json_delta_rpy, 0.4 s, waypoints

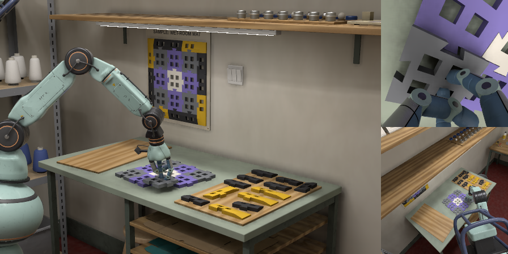R 404 -353 40, 17 0 -99, 97 -15 17, 21, tips 0 28 103, 12 4 148, -12 5 147. Base. Camera -1074 -1887 749, 71 66 -23, 68 -73 0

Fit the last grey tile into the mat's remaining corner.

{"arm": {"position": {"x": -0.8, "y": -2.3, "z": -11.0}, "rotation": {"roll": 0.2, "pitch": -0.2, "yaw": -0.3}, "grip": 0.04, "thumb": {"thumb_x": 0.0, "thumb_y": -0.1, "thumb_z": -0.5}, "index": {"index_x": -15.2, "index_y": -1.3, "index_z": -6.7}, "middle": {"middle_x": 17.3, "middle_y": -1.9, "middle_z": -8.3}}, "base": {"forward": 0.0, "left": -0.2, "turn_left": 0.0}}
